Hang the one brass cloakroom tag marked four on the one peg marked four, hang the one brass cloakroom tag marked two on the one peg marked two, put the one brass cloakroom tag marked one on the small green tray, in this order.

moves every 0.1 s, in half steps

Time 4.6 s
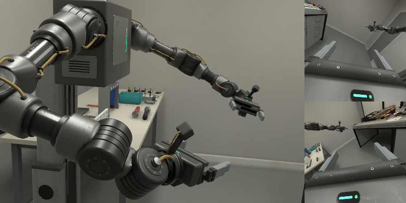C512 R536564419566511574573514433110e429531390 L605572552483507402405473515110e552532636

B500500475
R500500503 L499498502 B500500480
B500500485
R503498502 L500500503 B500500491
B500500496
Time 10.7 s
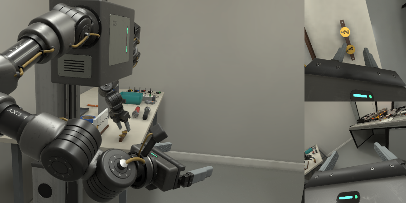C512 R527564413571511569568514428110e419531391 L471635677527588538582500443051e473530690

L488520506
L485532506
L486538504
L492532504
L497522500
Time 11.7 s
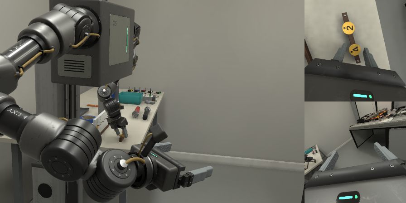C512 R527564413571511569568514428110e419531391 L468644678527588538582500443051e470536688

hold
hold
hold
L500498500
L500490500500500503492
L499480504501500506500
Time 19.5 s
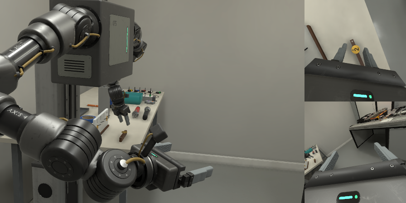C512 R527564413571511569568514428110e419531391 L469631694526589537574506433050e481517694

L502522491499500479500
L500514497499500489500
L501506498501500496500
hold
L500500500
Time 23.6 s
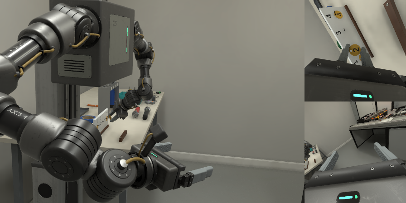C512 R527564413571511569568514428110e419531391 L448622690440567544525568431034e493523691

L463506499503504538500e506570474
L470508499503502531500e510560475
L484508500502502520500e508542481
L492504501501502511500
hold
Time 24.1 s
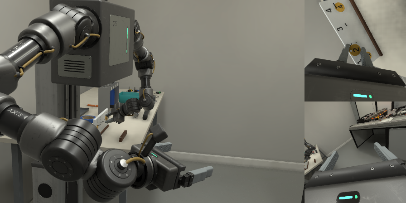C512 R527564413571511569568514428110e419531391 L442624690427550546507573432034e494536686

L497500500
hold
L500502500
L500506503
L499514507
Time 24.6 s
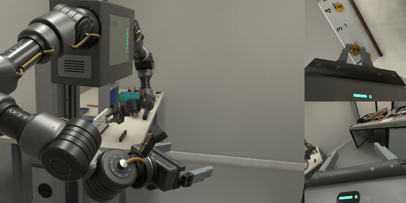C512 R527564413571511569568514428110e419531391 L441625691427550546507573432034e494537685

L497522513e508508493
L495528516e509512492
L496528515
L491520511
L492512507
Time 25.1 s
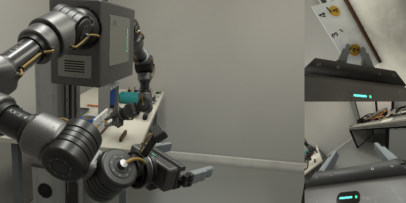C512 R527564413571511569568514428110e419531391 L440631695427550546506573432034e494540684

L493506502
hold
L500500500
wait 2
L498502499
L496502499
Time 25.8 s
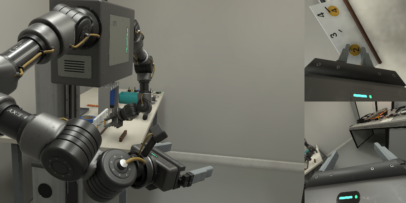C512 R527564413571511569568514428110e419531391 L439632694427550546507573432034e494541683

L492504501
L490504503
L488506503
L488506503
L489504501
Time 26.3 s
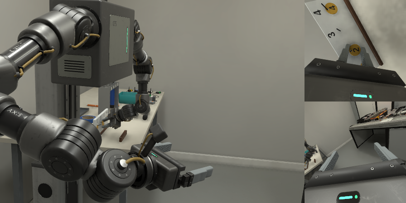C512 R527564413571511569568514428110e419531391 L436633695427550546507573432034e493542683

L493502499500500500516
L497502500
hold
hold
hold
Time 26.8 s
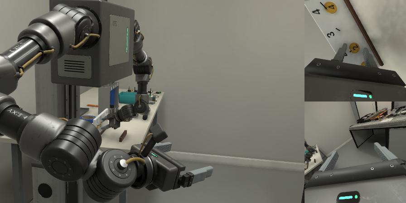C512 R527564413571511569568514428110e419531391 L435634695427550546507573432050e492542683

hold
L515496494499500502500
L531494484496500505500
L544498461490502513500
L543502440485504519500e545532466
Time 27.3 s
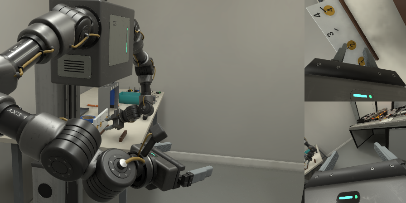C512 R527564413571511569568514428110e419531391 L442633689424548544502569428050e495544682

L521508432484504520500e549540457
L496512441487504520500e538542459
L481512459490504515500e519534469
L482508481494502508500e509518482
L487504494
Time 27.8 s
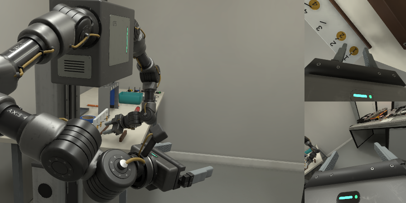C512 R527564413571511569568514428110e419531391 L441635678420542542491561422050e503552673

hold
hold
hold
hold
L489500501500500500494
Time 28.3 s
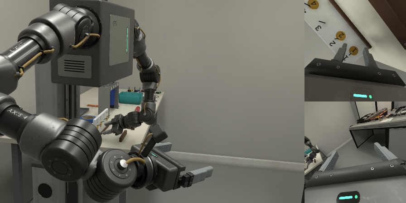C512 R527564413571511569568514428110e419531391 L440636678420542542491561422050e503552673

L478502503e498502499
L469502503e501502498
L469500503
L472498503
L480500502
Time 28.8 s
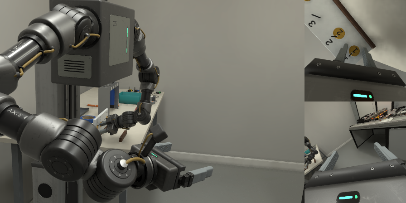C512 R527564413571511569568514428110e419531391 L433636679420542542491561422044e502553673

L489500501
L493500502
hold
hold
L496500502500500500485
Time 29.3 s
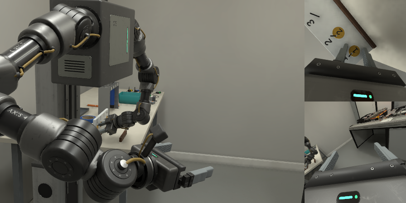C512 R528564413571511569568514428110e419531391 L432636679420542542491561422044e501553673

hold
hold
hold
hold
L497500500500500500493
L497500500500500500504
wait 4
L497500500
L500498500
L507496498
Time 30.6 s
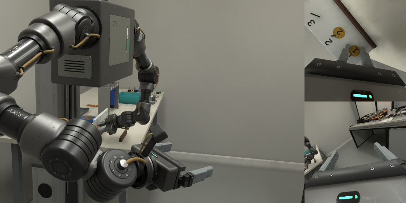C512 R527564413571511569568514428110e419531391 L432636679420542543490561422034e501553673

L514494498
L521490499
L525488497e522488502
L528488497502498497500e527484501
L527486498506494492500e519476508
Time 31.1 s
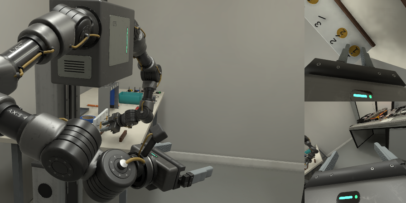C512 R527564413571511569568514428110e419531391 L438633679420543543492562422034e505550674

L522480502511490483500
L518476507514486476500
L513476513517484472500
L509474517517484472500
L505476519517484472500
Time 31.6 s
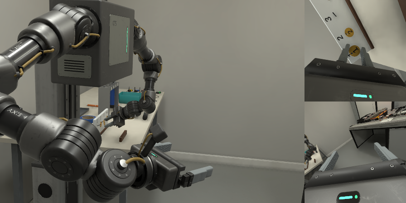C512 R527564413571511569568514428110e419531391 L442627681425554539515571431034e505537682

L503476522517482472500
L500478526515482471500
L496478527515482471500
L496480527515482471500
L495480529514482470500
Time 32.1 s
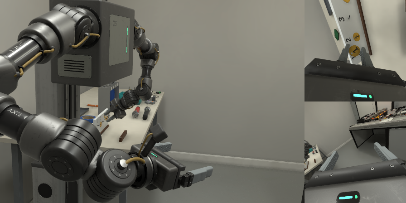C512 R527564413571511569568514428110e419531391 L442621687434565537542573446034e500521690

L493482531514482470500
L492482532514482470500
L491482534511484470500
L491482534509484469500
L491484537509484466500
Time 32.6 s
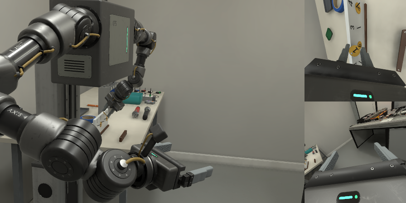C512 R527564413571511569568514428110e419531391 L440616696450578536571562465034e495505694

L490484538509486466500
L488482541509488466500
L488484544509490463500
L487486548509492463500
L486484553509496463500
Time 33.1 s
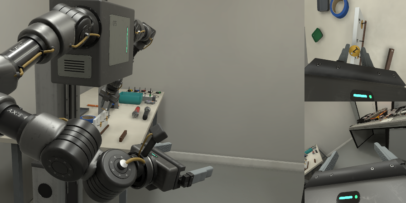C512 R527564413571511569568514428110e419531391 L436612708472588539590538479034e492498695

L485486554509500463500
L486486556510504462500
L484488559511506463500e450572499
L481490559512508466500e433566498
L478492557511508470500
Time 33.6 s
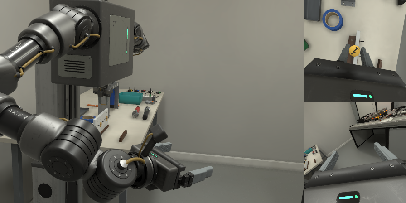C512 R527564413571511569568514428110e419531391 L432608724502588548597509478034e482513695

L479496552510506477500
L487504538507504488500
L493506525
L496504512
hold
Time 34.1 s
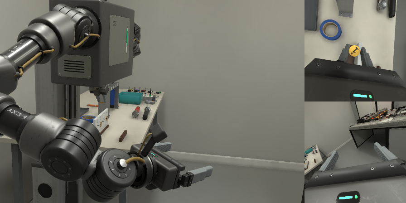C512 R527564413571511569568514428110e419531391 L429608733513585552597500475034e473519694

hold
hold
L500502500
B500500508
B500500522
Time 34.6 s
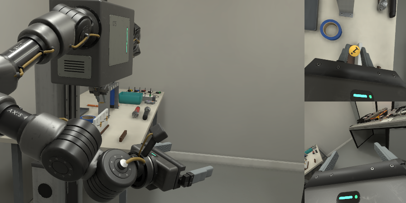C512 R528564414571511570568514428110e420531391 L427608733513585552597501476034e473519694

R502500501 L498500499 B500500539
B500500551
R503498502 L496500499 B500500561
B500500568
B500500570
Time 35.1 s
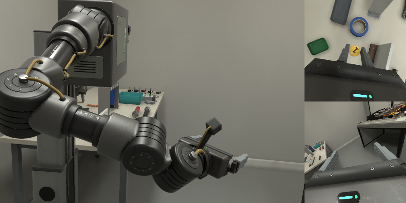C512 R550564431558511581580514441110e451531390 L394608727503585553600501493034e441519697

L500500500 B500500567
L500500500500498500500 B500500562
B500500552
R498500499 B500500540
L502500501 B500500525
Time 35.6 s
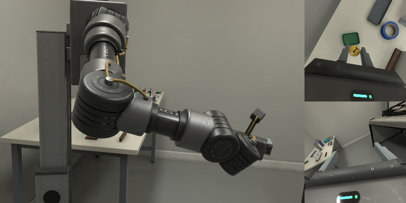C512 R573564460536511592592514462110e483531395 L352608711490585552598500518034e409519693

hold
R498500496 L504498501
hold
L500500500
hold
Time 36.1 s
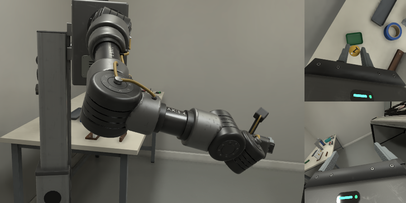C512 R574564461535511593592514464110e485531395 L349608709489585552598500519034e407519693

L500500500500502500500
L500500500
hold
hold
L498510512
L496526525
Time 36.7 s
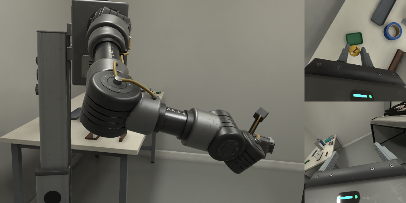C512 R574564461535511593592514464110e485531395 L349609710490585552598500518034e406520693

L493548541
L490566551
L490580554
L491586547
L493588538
